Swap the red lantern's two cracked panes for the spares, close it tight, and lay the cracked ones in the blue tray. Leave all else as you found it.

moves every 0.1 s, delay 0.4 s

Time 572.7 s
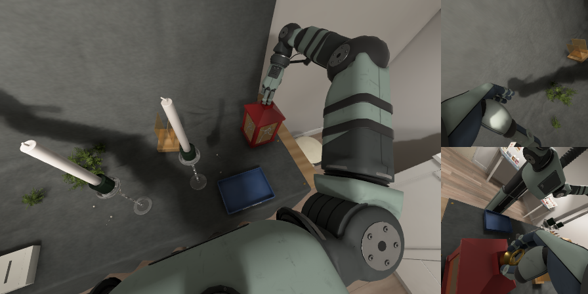C560 R546611369500600500437500422025t512520604i520558605m505558606r492536547e568544320 L340540270500600500514500401081t513510603i518411604m503410605r489410602e395519216 E480559

R500500499500556500500r500499504
R500500499500555499500r500499504
R500500499500555499500r500499503
R500500500501556499500t500501500e513493482
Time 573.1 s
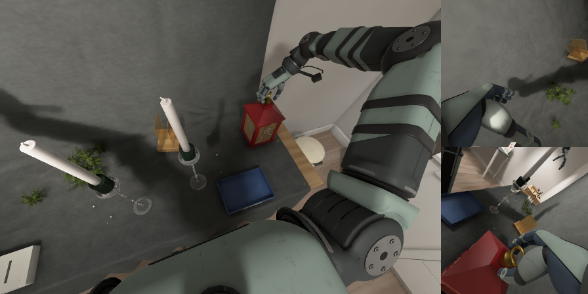C560 R546611370500600500400500494039t513513604i520565605m505565605r492535551e584535309 L340540271500600500514500401081t513510603i518411604m503410605r489410602e395519217 E480559

R500499500501556499500
R501499500501556499500
R500499500500556499500
R500499500500555499500
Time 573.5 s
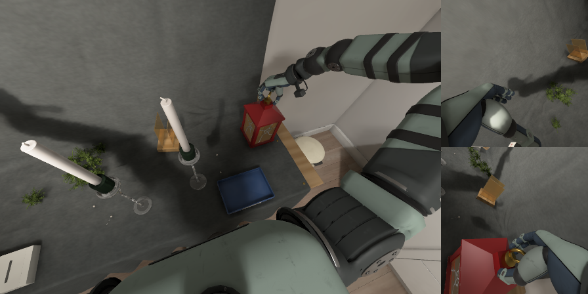C559 R546611369500600499429500570039t513513604i520565605m505565605r492534555e594531298 L340540271500600500514500401081t513510603i518411604m503410605r489410602e394519217 E480559

R500498501501554499500
R500499500501555499500
R500499500501555499500e438502523
R500499500501544500500
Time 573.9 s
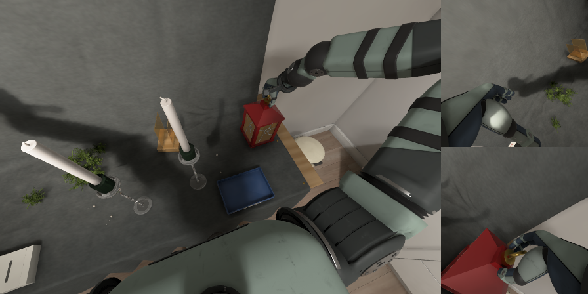C559 R546611370500600499503501600038t513514604i520565605m505565605r492534555e581523300 L340540271500600500514500401081t513510603i518411604m503410605r489410602e394519217 E480559

R500500499500530500500
R502500499500516500500
hold
hold
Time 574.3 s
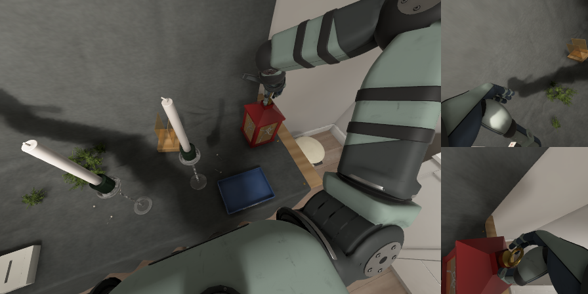C560 R546611370500600501570500572038t513514604i520565605m505565605r492534555e558521309 L340540271500600500514500401081t513510603i518411604m503410605r489410602e395519217 E480559

R501500499
hold
hold
hold
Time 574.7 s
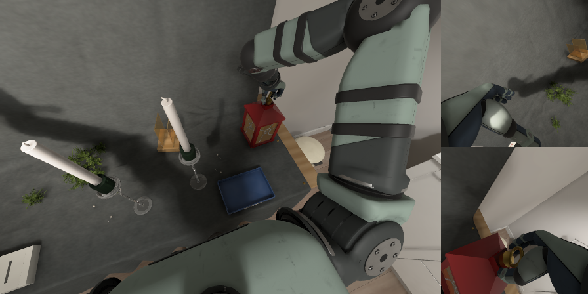C559 R546611370500600501579500561038t513514604i520565605m505565605r492534555e554522310 L340540271500600500514500401081t513510603i518411604m503410605r489410602e395519217 E480559

R501501500
hold
hold
hold
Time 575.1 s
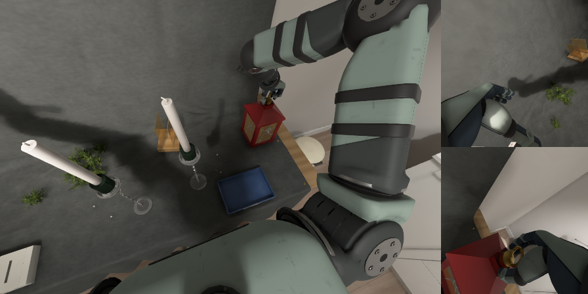C560 R546611370500600500579500561038t513514604i520565605m505565605r492534555e554523310 L340540271500600500514500401081t513510603i518411604m503410605r489410602e395519217 E480559

Rt500503500i500497500m500497500
Rt500507500i500493500m500494500
Rt500510500i500490500m500491500
Rt500507500i500495500m500490500
Ri500495500m500495500
Rt500500499i499499500m501500500
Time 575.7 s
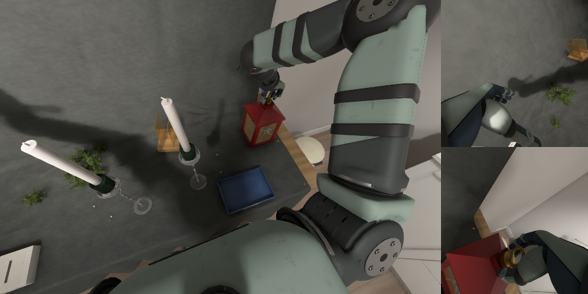C559 R545611370500600500579500561034t513516605i520562605m505563605r492534555e553523310 L340540271500600500514500401081t513510603i518411604m503410605r489410602e395519217 E480559

Rt500507498i499496499m500498499r500500499
Rt501514496i499493498m500495498r500500497
Rt501513497i499494498
Ri499494498
R502499499500489500500m500495498r500500498
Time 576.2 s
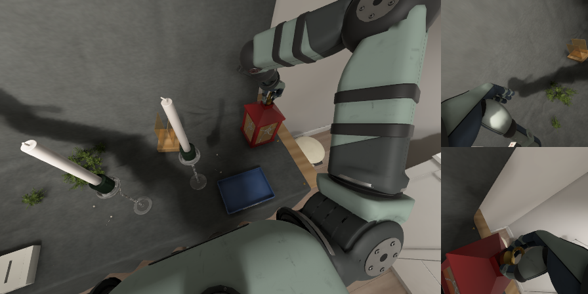C560 R545611370500600500579500561023t513521604i520557606m505557605r492534555e553523310 L340540271500600500514500401081t513510603i518411604m503410605r489410602e395519217 E480559

R502500499499468501500r500500498
R502500499499451501500r500500498
R502500498500446501500t499512497m500495498r500500498
R502500498500446501500t499514496i499493499m500493498r500500498
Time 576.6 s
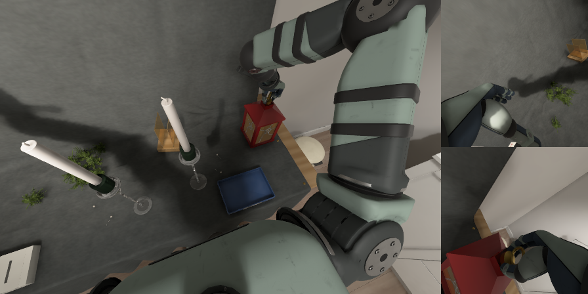C560 R546611370500600500575499566021t513522604i520556605m505556605r492534552e555522310 L340540271500600500514500401081t513510603i518411604m503410605r489410602e395519217 E480559

R502501499500446501500t499515495i499492498m500492497r500500498
R501501499500445501500r500501498e551525485
R501500499500444501500t498515495
R501500500500444501500
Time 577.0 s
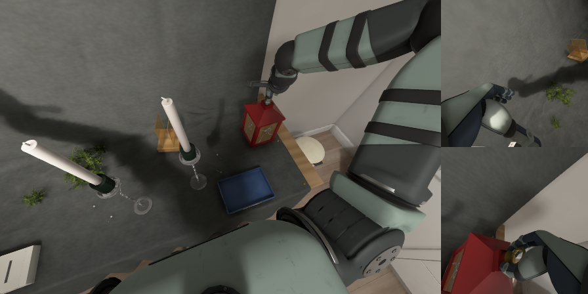C559 R545611370500600500510500599020t515523604i520556605m505556605r492534550e578522301 L340540271500600500514500401081t513510603i518411604m503410605r489410602e395519217 E480559

R501500500500444501500
R501499500500444501500r500501499
R501499500500443501500
R500499500500443500500
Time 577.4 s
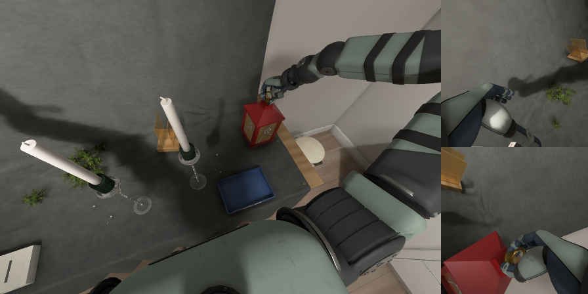C559 R545611370500600500435500576019t514523604i520555605m505556605r492535548e593530297 L340540271500600500514500401081t513510603i518411604m503410605r489410602e394519217 E480559

R500499500500444500500
R500499500500444500500
R500498500500444500500
R500498500500446500500
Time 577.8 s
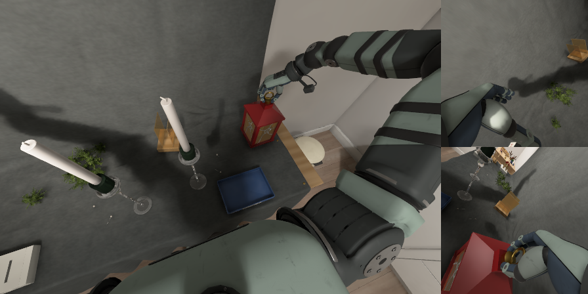C559 R545611370500600500400500502019t514523604i520555605m505556605r492536547e585534307 L340540271500600500514500401081t513510603i518411604m503410605r489410602e394519217 E480559

R500499499499452500500
R499498499499461500500t497514496r500501500
R499498499500471500500e475510509
R499498498500480500500
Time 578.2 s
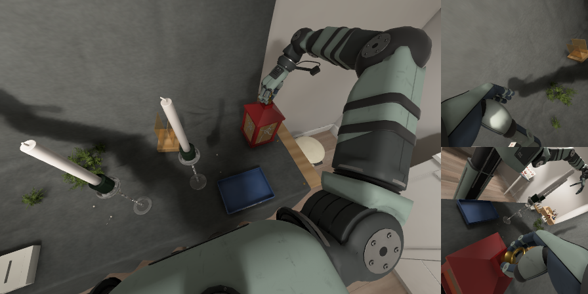C560 R546611370499600501430500428019t514524604i520555605m505556605r492536547e569543319 L340540271500600500514500401081t513510603i518411604m503410605r489410602e395519217 E480559

R499498498500490499500
hold
hold
R498497499501501500500t499510497i500496499m500495498
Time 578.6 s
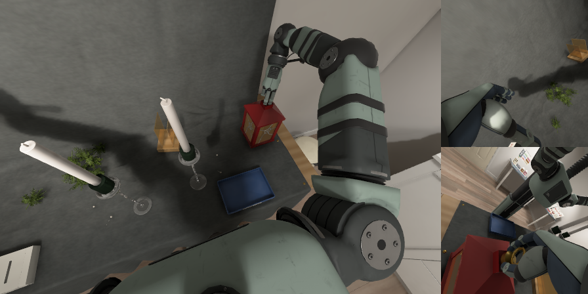C560 R546611369499600500470499405019t513523604i520554605m505556605r492536547e560548323 L340540270500600500514500401081t513510603i518411604m503410605r489410602e395519217 E480559

R498497499501502500500t500502500i500499500m500499500
R498497499501504500500t500499500i500501500m500501500
R498497499500507499500
R499498499500515499500t499500500i499501500m500501500
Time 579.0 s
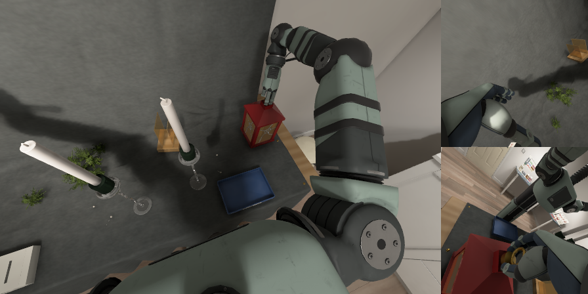C560 R545611369500600500472500404020t513523604i520555605m505556605r492537547e559548323 L340540270500600500514500401081t513510603i518411604m503410605r489410602e395519217 E480559

R500499499500525500500t499500500
R501500498501539500500t499498500i499502500m500504500
R501500498501550500500t500493500i500508500m500507500r500499503
R502500498500555500500t500492500m500506500r500498505
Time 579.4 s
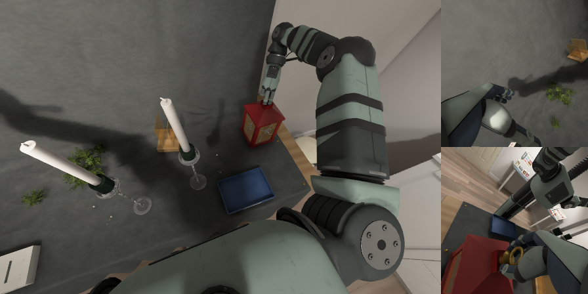C560 R545611370501600500460500408024t513520605i520557605m505558605r492537547e561546323 L340540271500600500514500401081t513510603i518411604m503410605r489410602e395519217 E480559

R501499498500556500500t501494500i500505500r500498505
R500499498501555500500t500498500r500498505
R500500498501555500500r500499504
R500500499501556500500t500501500
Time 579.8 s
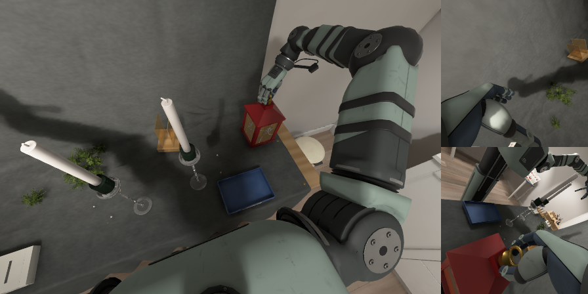C560 R545611370501600500411501454036t512515605i520563606m505564605r492535549e575539315 L340540270500600500514500401081t513510603i518411604m503410605r489410602e395519217 E480559

R500500500501556500500
R500500500501555500500e513494483
R500500499500556499500
R500499500500556499500
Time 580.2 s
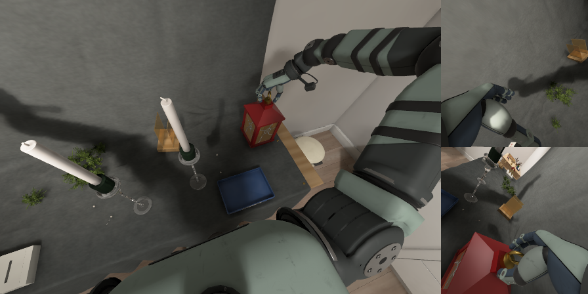C559 R545611370500600500406500535039t513513605i520565605m505565605r492534555e590532302 L340540271500600500514500401081t513510603i518411604m503410605r489410602e395519217 E480559

R501498500501556499500
R500499500501555499500
R500499500501554500500
R500499500501555500500e437494523
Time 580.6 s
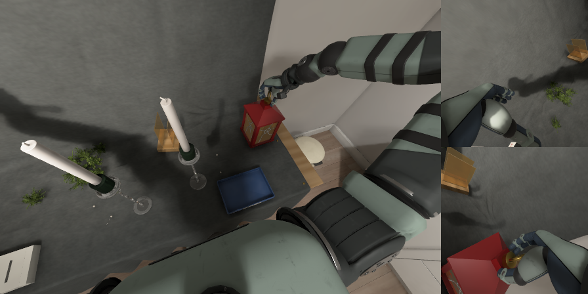C559 R545611370500600499463501593039t513513605i520565605m505565605r492534555e590527298 L340540271500600500514500401081t513510603i518411604m503410605r489410602e394519217 E480559

R501499500501555499500
R500499500501544499500
R500499499501530500500
R501500499500516501500
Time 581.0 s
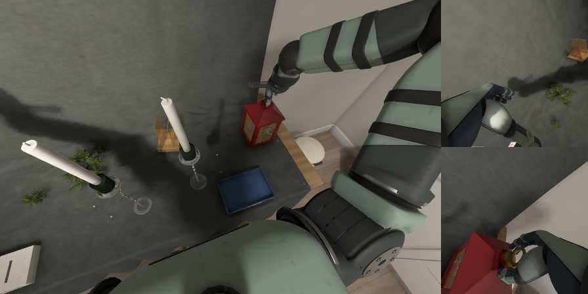C559 R545611370500600500542500591039t513513605i520565605m505565605r492534555e567520305 L340540271500600500514500401081t513510603i518411604m503410605r489410602e395519217 E480559

hold
R502500499
hold
Rt500502500i500498500m500499500
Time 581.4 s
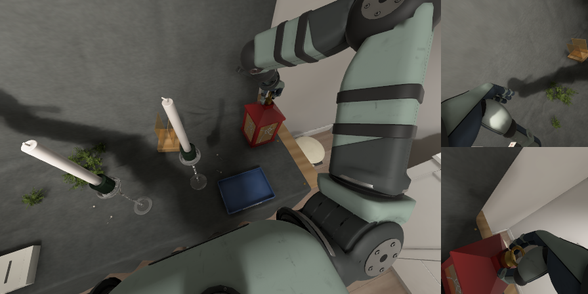C560 R545610370500600501579499561039t513513605i520565605m505565605r492534555e553522310 L340540271500600500514500401081t513510603i518411604m503410605r489410602e395519217 E480559

Rt500505500i500495500m500495500
Rt500509500i500492500m500492500
Rt500511500i500495500m500490500
Rt500505500i500494500m500500499
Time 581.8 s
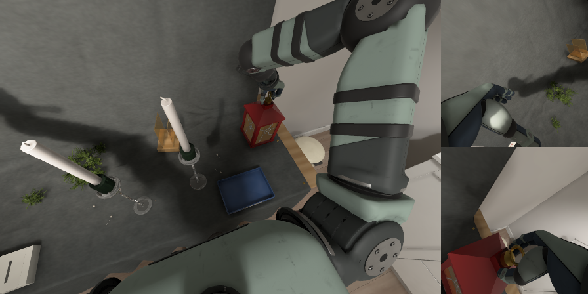C559 R545611370500600500579500561038t513514605i520564605m505565605r492534555e552522310 L340540271500600500514500401081t513510603i518411604m503410605r489410602e395519217 E480559

Rt500504500i500499500m500502500
Rt500504498i500497499m500496498
Rt501510497i499494498m500492498r500500498
R501500499500497500500
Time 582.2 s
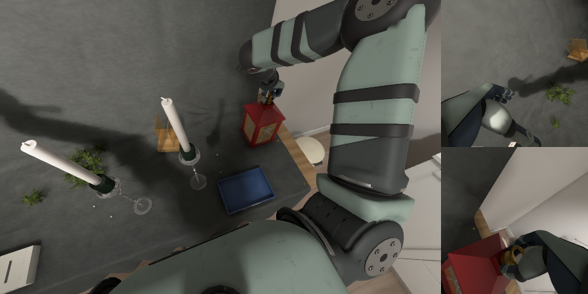C560 R545611370500600500579500561023t513522605i520558606m505559606r492534555e552522310 L340540271500600500514500401081t513510603i518411604m503410605r489410602e395519217 E480559

R502500499500479500500t501510497i499493498r500500497
R502500498500458500500
R502500498500447501500r500500498
R502500498499446501500t500511497m500494498r500500498e565507481
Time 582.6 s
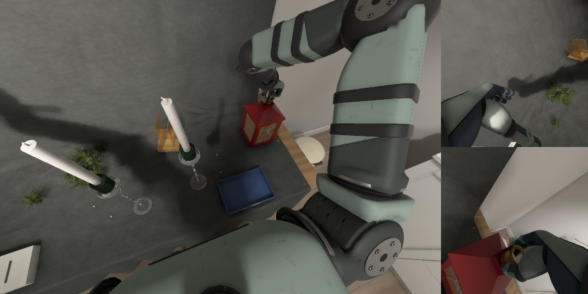C560 R545611370500600500578500562021t513524604i520557605m505559605r492534554e553522310 L340540271500600500514500401081t513510603i518411604m503410605r489410602e395519217 E480559

R501500499499446501500t500513497i499493499m500493498r500500498
R501500499500446501500t500514495i499492498m500492497r500500498
R500500499500445501500t500514496i499493499r500500498
R500500500500444500500m500493498r500501498
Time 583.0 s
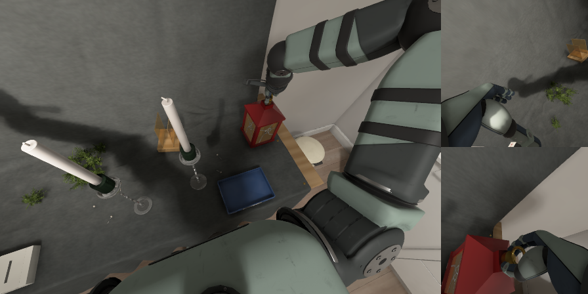C559 R545611370500600500520500598020t514524604i520556605m505558605r492534551e575521303 L340540271500600500514500401081t513510603i518411604m503410605r489410602e395519217 E480559

R500500500500444500500t499512497i499495499m500494499
R500500500500444501500t500514495m500494498r500501499
R500500500500443501500t500516495i500495498r500501499
R500499501500443500500
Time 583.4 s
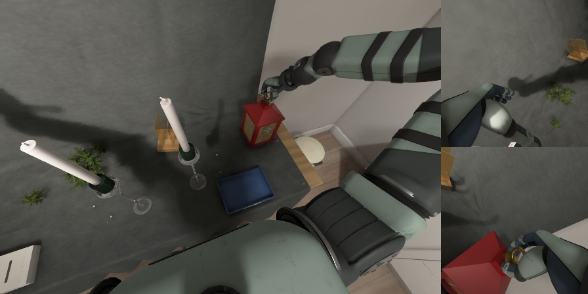C559 R545611370500600500443500582019t513524604i520555605m505557605r492534549e593530297 L340540271500600500514500401081t513510603i518411604m503410605r489410602e394519217 E480559

R500499501500444500500r500501499
R499499500500444500500t499516495
R499499500500444500500
R498498500500444500500
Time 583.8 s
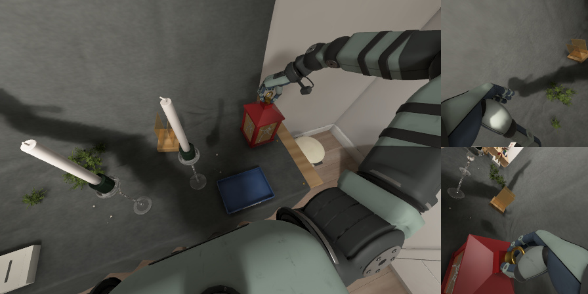C559 R545611370500600500401500513020t514524604i520555605m505557605r492535548e587534306 L340540271500600500514500401081t513510603i518411604m503410605r489410602e394519217 E480559

R498498500500449500500
R498499499500456499500
R497498499500466499500
R497498499500475499500
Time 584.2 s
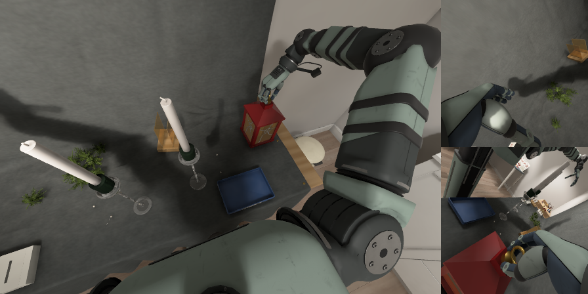C560 R546611370500600501424500435020t514524604i521556605m506557605r492536547e571542318 L340540271500600500514500401081t513510603i518411604m503410605r489410602e394519217 E480559

R498498499500486500500
R498498498500495500500
Rt498514495i498493498m499492497
hold
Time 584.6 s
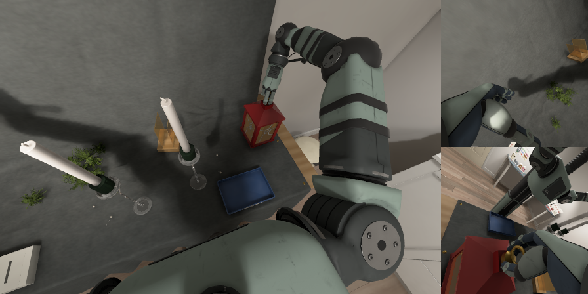C560 R546611370500600501467501406020t514525604i521556605m506558605r492536547e561548323 L340540270500600500514500401081t513510603i518411604m503410605r489410602e395519216 E480559

Rt499513496i499494499m500493498
R497498498t500506498i500497499m500497499
R496498498500502500500t501500500i501500500m501500500
R497498498500503500500t500499500i500501500m500501500
R498498498500504500500i500501500m500501500
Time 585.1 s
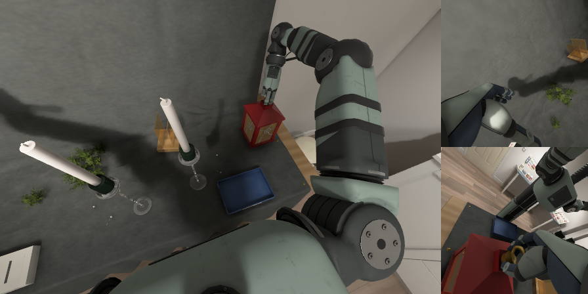C560 R545611370500600501472501404020t513525604i520556605m505558605r492536547e560548323 L340540270500600500514500401081t513510603i518411604m503410605r489410602e395519216 E480559

R498499498500512500500t499500500i500501500m500502500
R499500498500522500500t499500500i500502500m500503500
R500500498500535500500t499496500i500506500m500506500r500499501
R501500498500547500500t498494499i500507500r500499504
